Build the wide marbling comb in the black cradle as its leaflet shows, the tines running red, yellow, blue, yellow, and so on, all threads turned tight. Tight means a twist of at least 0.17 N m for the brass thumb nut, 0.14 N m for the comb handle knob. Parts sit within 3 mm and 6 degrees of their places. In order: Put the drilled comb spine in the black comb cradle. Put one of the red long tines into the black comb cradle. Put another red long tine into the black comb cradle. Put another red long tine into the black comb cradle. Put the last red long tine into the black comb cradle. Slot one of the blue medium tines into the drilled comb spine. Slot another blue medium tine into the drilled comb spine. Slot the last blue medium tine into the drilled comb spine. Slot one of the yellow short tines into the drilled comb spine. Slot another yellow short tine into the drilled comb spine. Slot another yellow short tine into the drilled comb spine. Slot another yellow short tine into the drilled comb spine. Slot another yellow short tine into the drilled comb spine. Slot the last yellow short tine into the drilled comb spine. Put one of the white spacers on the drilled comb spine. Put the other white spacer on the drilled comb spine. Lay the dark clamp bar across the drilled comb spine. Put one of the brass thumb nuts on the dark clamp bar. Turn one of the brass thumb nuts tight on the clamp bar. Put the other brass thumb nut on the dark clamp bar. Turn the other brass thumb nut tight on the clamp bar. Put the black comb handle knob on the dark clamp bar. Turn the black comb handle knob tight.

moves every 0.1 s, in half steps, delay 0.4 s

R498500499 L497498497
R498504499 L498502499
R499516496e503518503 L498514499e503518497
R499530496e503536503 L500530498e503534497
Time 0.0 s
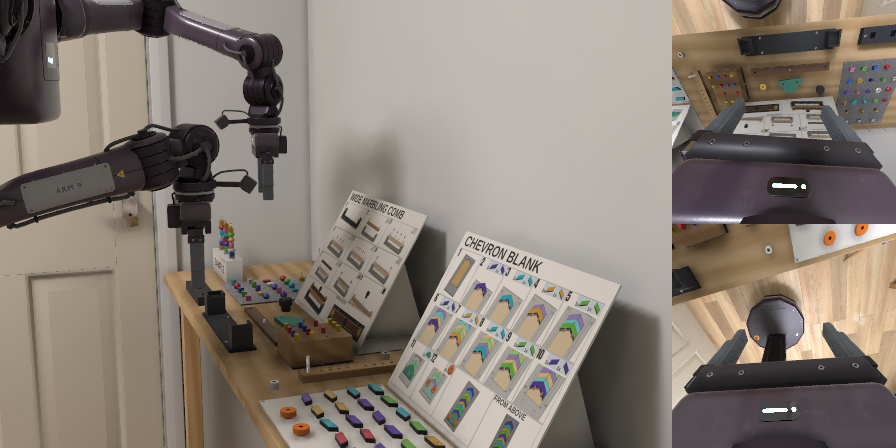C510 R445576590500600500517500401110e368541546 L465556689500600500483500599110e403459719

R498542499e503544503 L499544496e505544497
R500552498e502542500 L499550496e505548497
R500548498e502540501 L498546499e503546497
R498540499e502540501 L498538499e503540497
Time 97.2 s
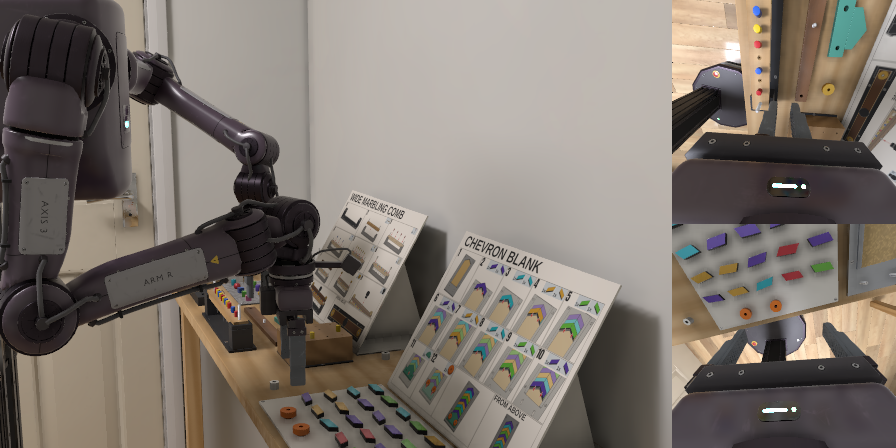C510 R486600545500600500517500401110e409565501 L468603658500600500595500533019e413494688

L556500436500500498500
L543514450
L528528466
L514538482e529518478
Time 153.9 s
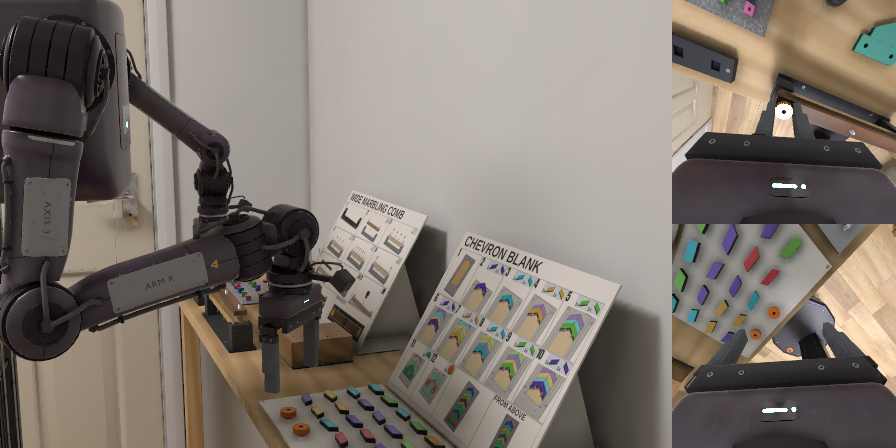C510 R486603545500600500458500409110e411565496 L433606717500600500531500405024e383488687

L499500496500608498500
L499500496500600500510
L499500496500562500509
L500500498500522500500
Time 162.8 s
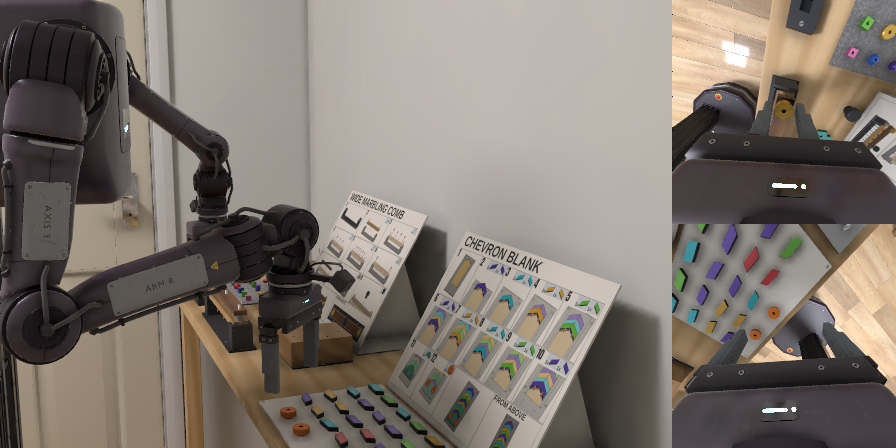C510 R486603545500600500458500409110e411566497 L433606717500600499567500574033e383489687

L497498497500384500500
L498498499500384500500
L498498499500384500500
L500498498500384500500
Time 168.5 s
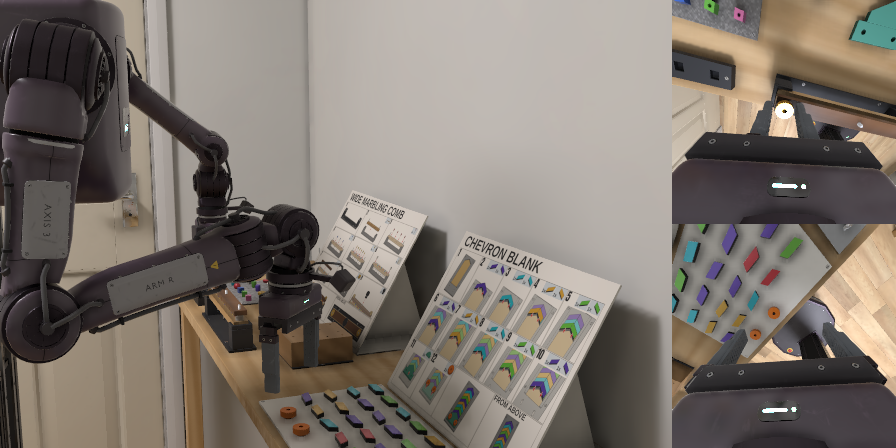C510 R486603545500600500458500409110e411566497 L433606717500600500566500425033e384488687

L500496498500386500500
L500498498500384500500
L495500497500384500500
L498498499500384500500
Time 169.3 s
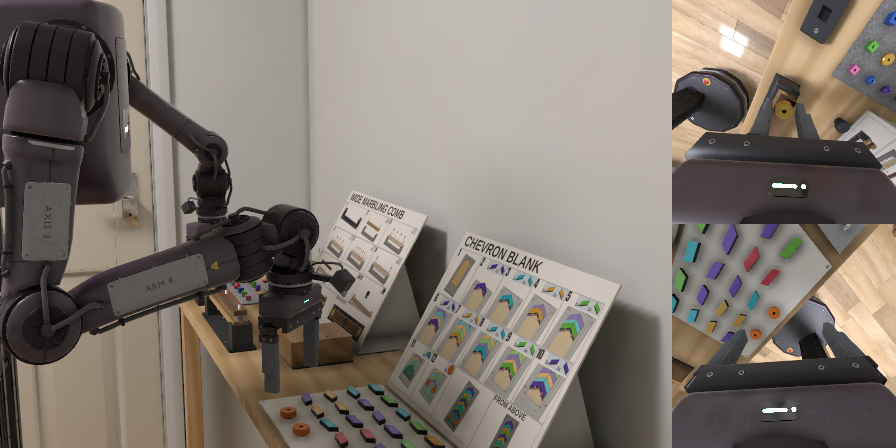C510 R486603545500600500458500409110e411566497 L433606717500600500550500587033e382489687

L500498498500384500500
L499498496500386500500
L499498496500386500500
L498498499500384500500
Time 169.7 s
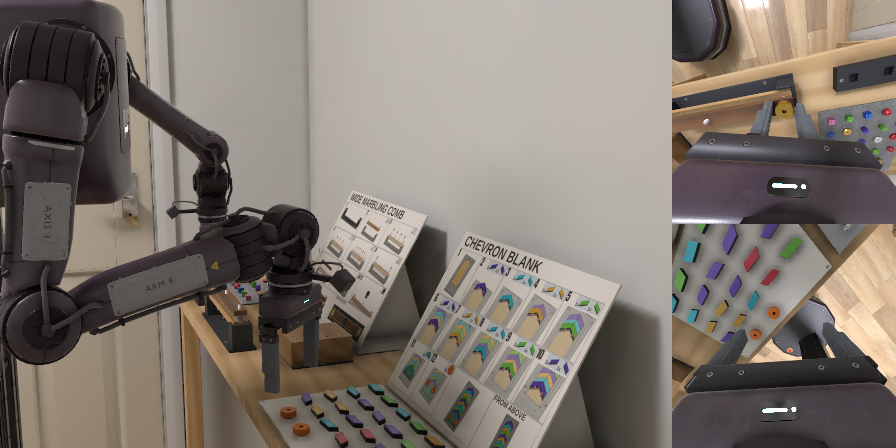C510 R486603545500600500458500409110e411566497 L433606717500600500474500596033e383489687

L498498499500392500468
L500498498500434500500
L500498498500478500500
hold
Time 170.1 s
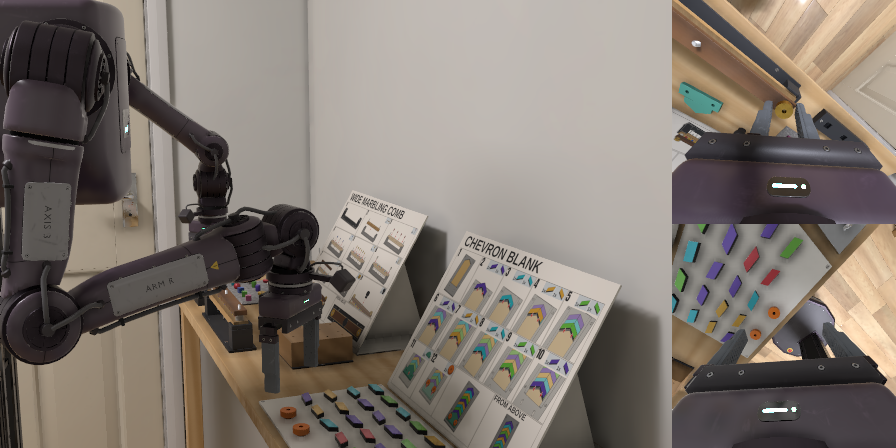C510 R486603545500600500458500409110e411566497 L433606717500600500409500540033e382489687

hold
hold
hold
hold
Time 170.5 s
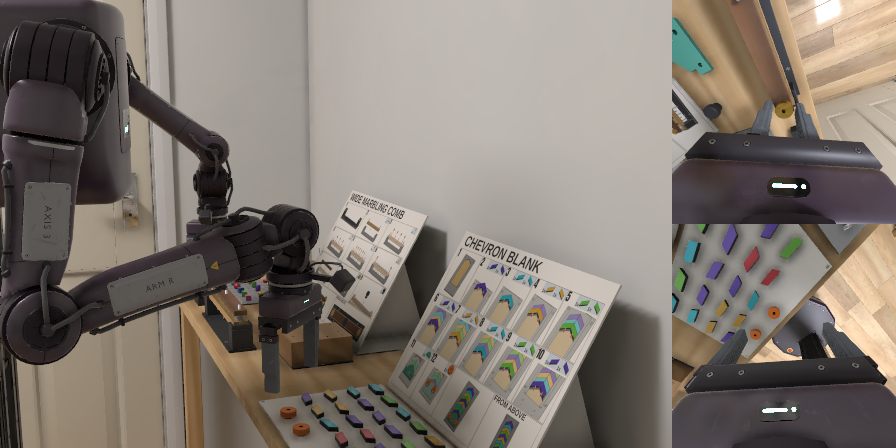C510 R486603545500600500458500409110e411566497 L433606717500600500401500511025e383489687

L499498496502550500500
L499498496502600500500
L498498499500614500500
L498498499500614500500
L498498499500616500500
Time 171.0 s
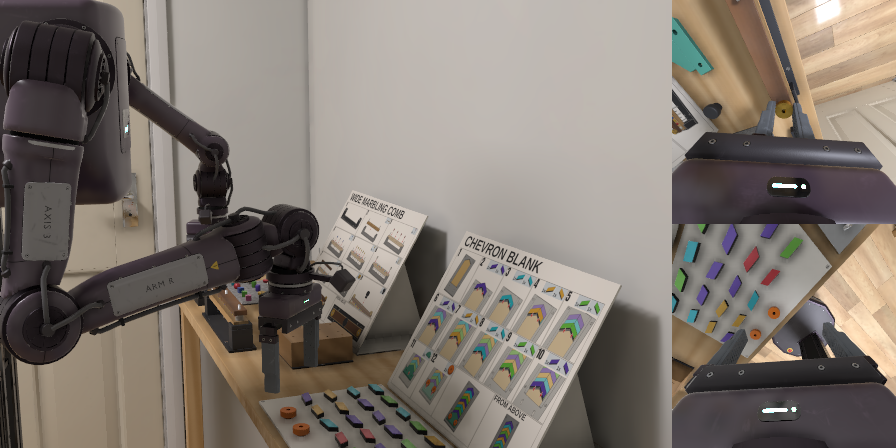C510 R486603545500600500458500409110e411566497 L433606717500600500404500527024e382489687

L498498499500616500500
L498498499500616500500
L499498496500616500500
L499498496500616500500
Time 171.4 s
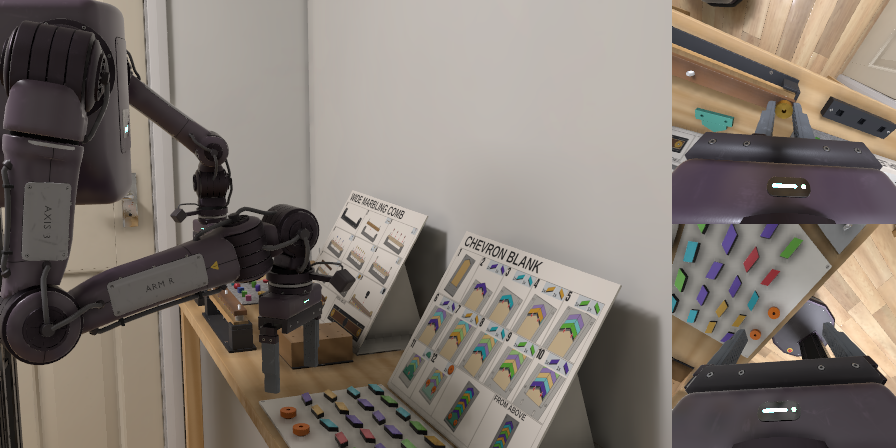C510 R486603545500600500458500409110e411566497 L433606717500600500460500592024e383488687

L499498496500616500500
L500498498500616500500
L500498498500616500500
L500498498500616500500e499508502
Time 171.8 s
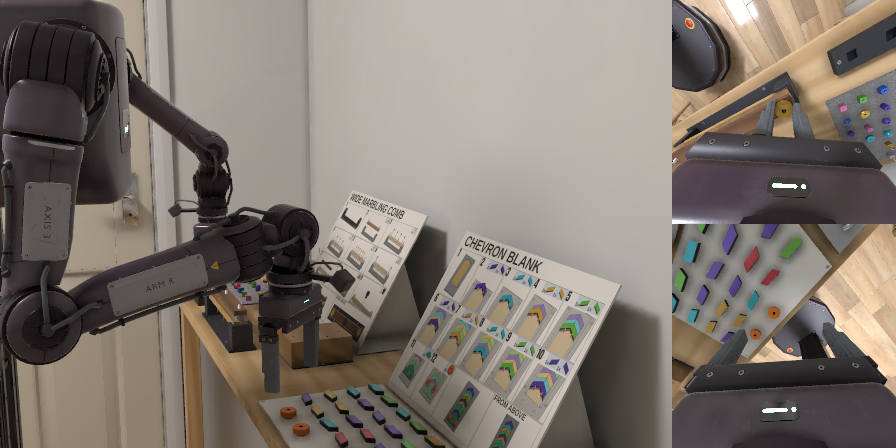C510 R486603545500600500458500409110e411566497 L433606717500600500547500588024e384488687

L498498499500616500500
L498498499500616498500
L498498499501616498500
L499498496502614500500
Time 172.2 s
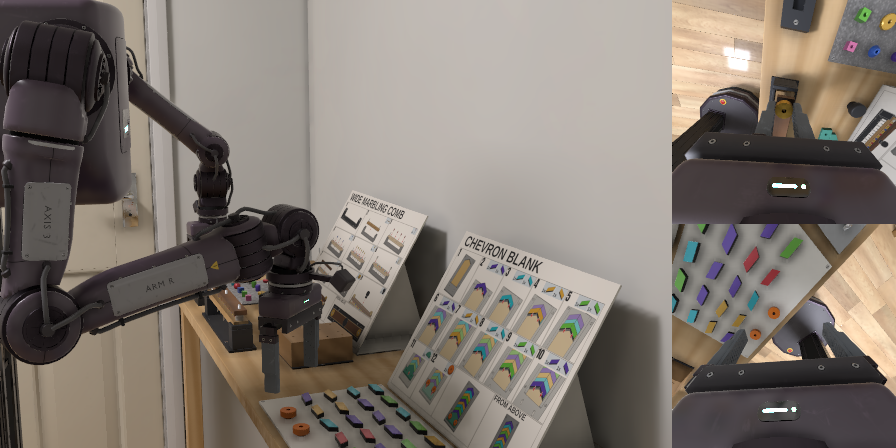C510 R486603545500600500458500409110e411566497 L433606717500600500598500519024e384488687

L499498496500616500500
L500498498500616500500
L500498498500616500500
L500498498500616500500
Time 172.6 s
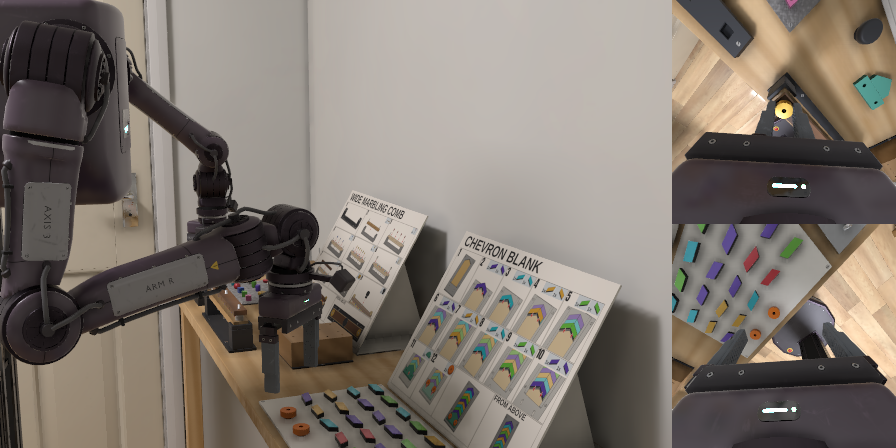C510 R486603545500600500458500409110e411566497 L433606717500600500576500436024e384487687

L500498498500616500500
L500498498500616498500
L500498498500608498510
L500498498500566500509
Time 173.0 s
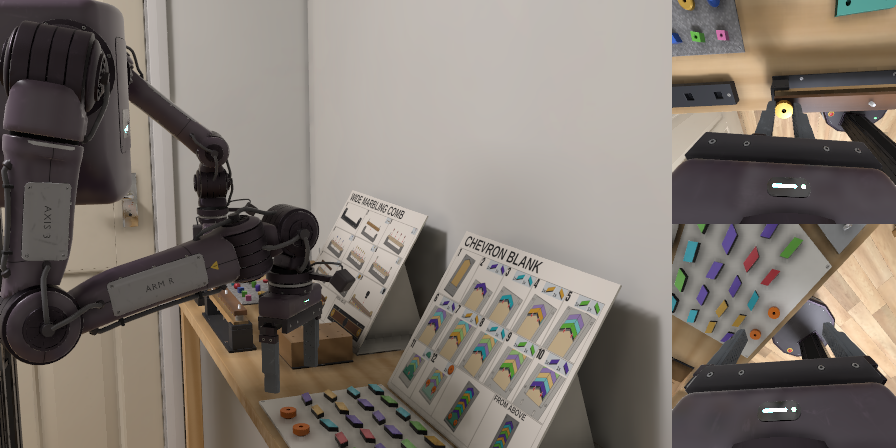C510 R486603545500600500458500409110e411566497 L433606717499600500497500400024e385487688

hold
hold
hold
hold
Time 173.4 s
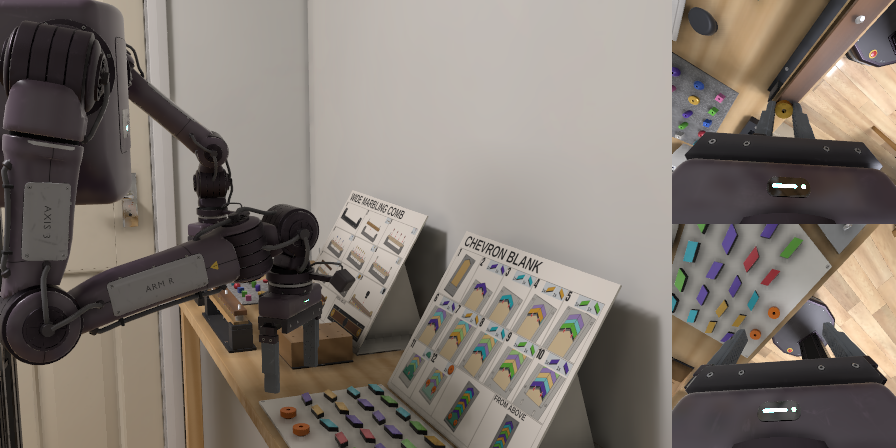C510 R486603545500600500458500409110e411566497 L433606717500600500430500428024e385486688

L497498497502492500500
L497496497502452500500
L498496499500408500500
L498498499500388500500
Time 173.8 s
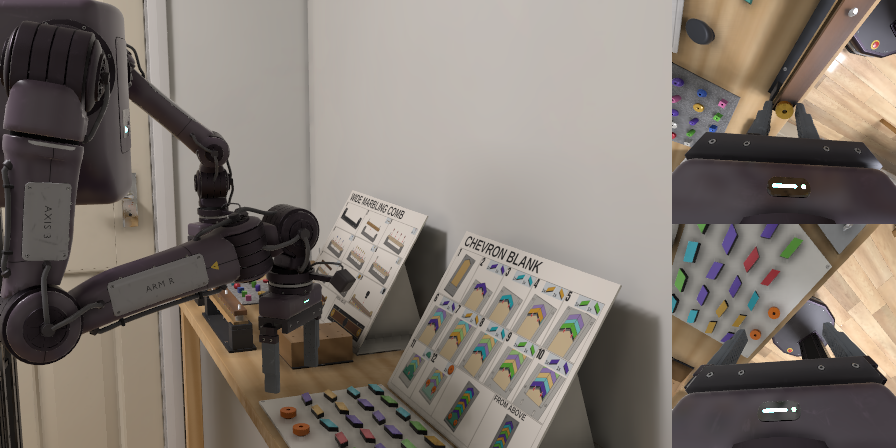C510 R486603545500600500458500409110e411566497 L433606717500600500431500427033e385486688

L500500498500384500500
L498498499500384498500e498510500
L497498497500384500500
L499496496500384500500
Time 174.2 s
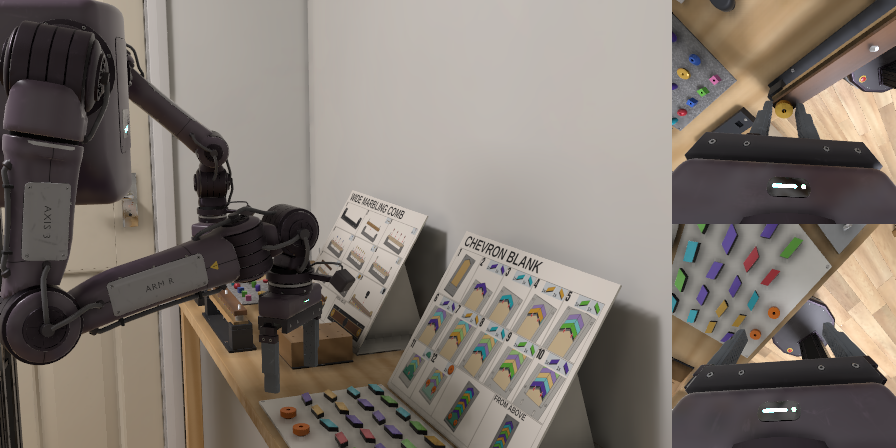C510 R486603545500600500458500409110e411566497 L433606717500600500483500402033e385486688

L497498497500384500500
L498498499500386500500
L500498498500384500500
L500498498500384500500
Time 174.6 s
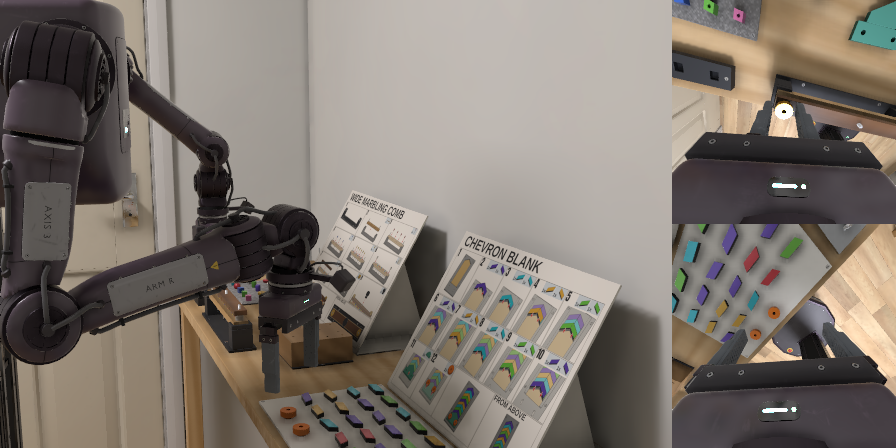C510 R486603545500600500458500409110e411566497 L433606717500600500574500433033e384487687

L499498496500386500500
L497498497500384500500
L498498499500384500500
L498498499500384500500
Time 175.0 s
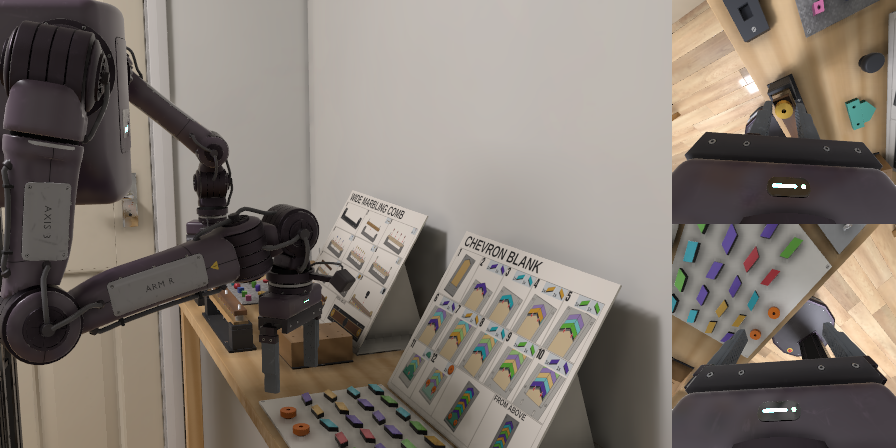C510 R486603545500600500458500409110e411566497 L433606717500600499600500505033e384487687

L500498498500384500500
L500498498500384500500e496508501
L498498499500384500500
L500496498500384500500
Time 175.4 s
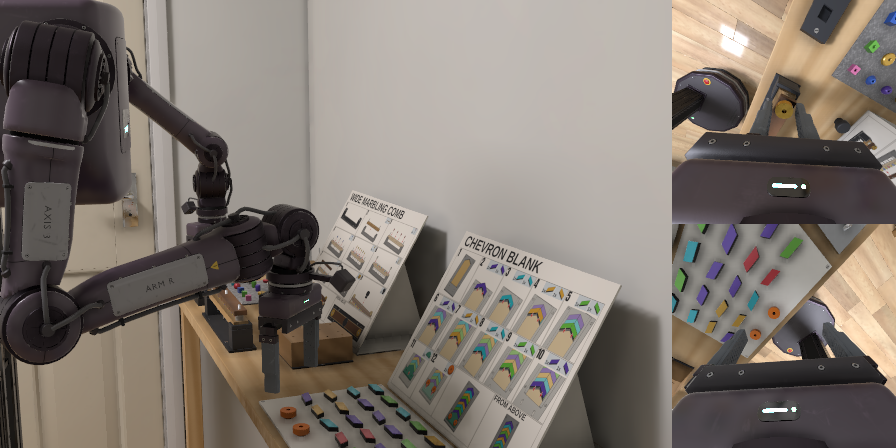C510 R486603545500600500458500409110e411566497 L433606717501600500549500587033e384487687

L497498497498386500500
L499498496500386500500
L500498498500384500500
L498498499500384500500
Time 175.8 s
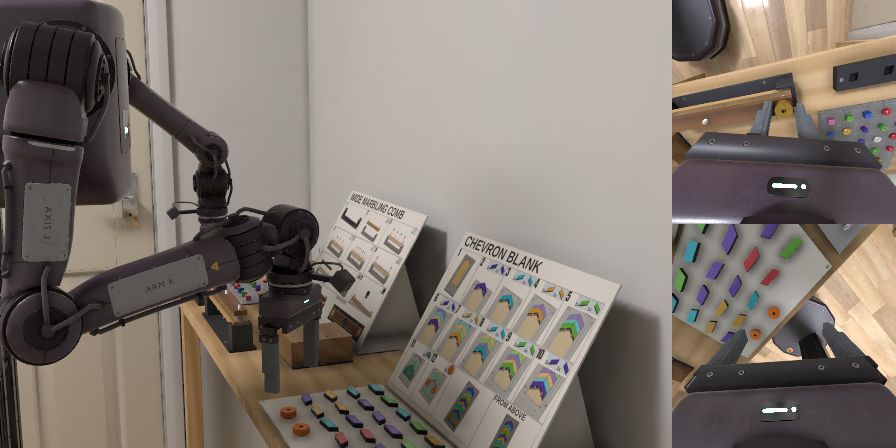C510 R486603545500600500458500409110e411566497 L433606717500600500474500596033e383488687

L498498499500392500467
L499498496500434500500
L497498497500478500500
hold
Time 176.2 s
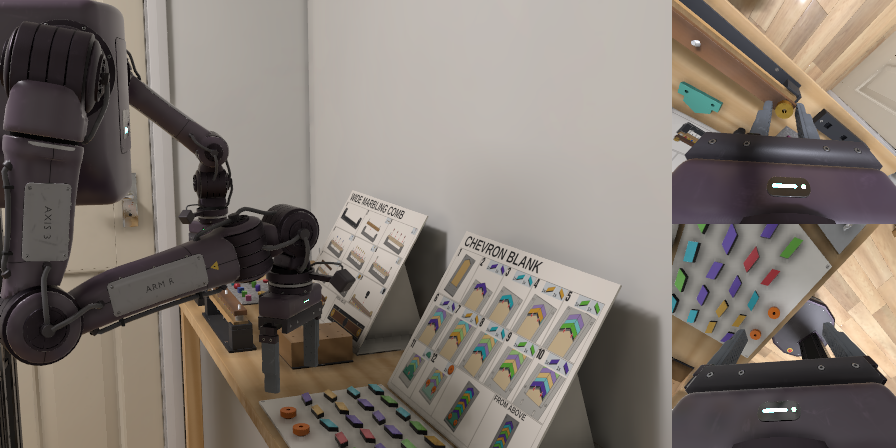C510 R486603545500600500458500409110e411566497 L433606717500600500405500531033e383488687

hold
hold
L500498498500508500500
L500498498500548500500
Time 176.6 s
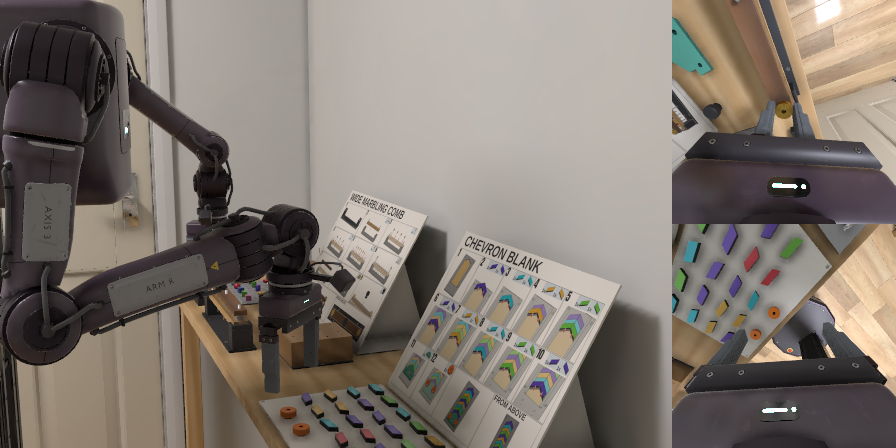C510 R486603545500600500458500409110e411566497 L433606717500600500401500511024e383488687

L500498498500588500500
L500498498500606500500
L500498498500608500500
Re502498501 L500498498500608500500e498506500
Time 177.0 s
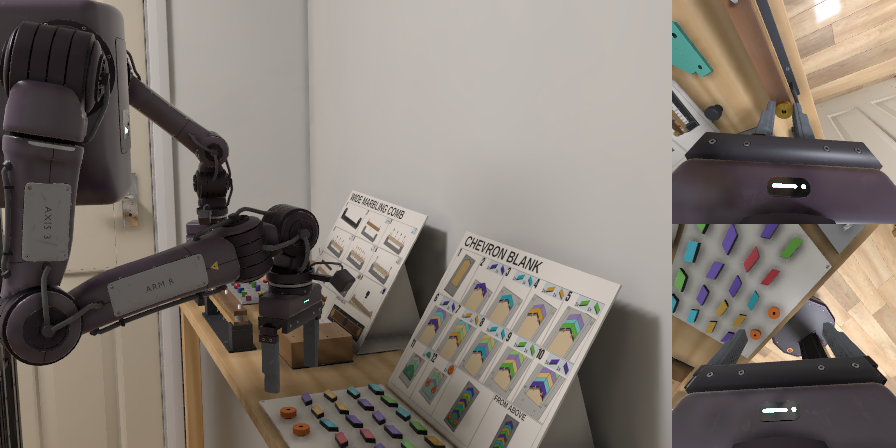C510 R486603545500600500458500409110e411566497 L433606717500600500404500527024e383488687

L500498498501610498500
L500498498502610500500
L500498498500610500500
L500498498500610500500
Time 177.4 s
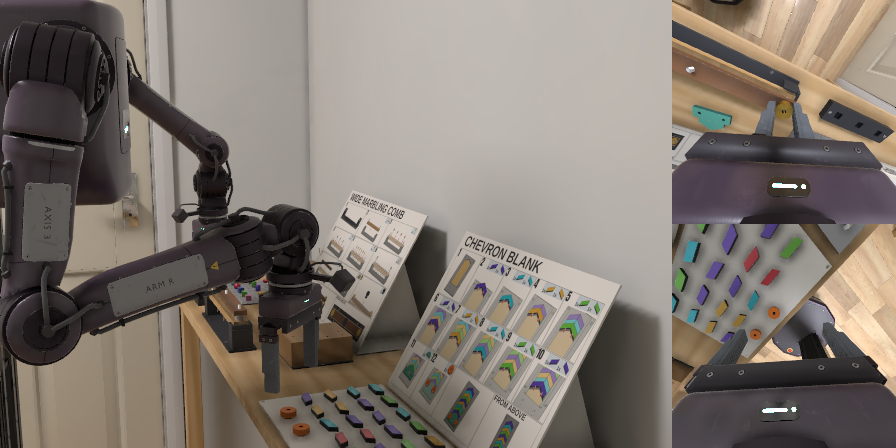C510 R486603545500600500458500409110e411566497 L433606717500600500455500589024e383489687

L500498498502608500500
L499498496501608498500
L499498496500610498500
L500498498500610500500
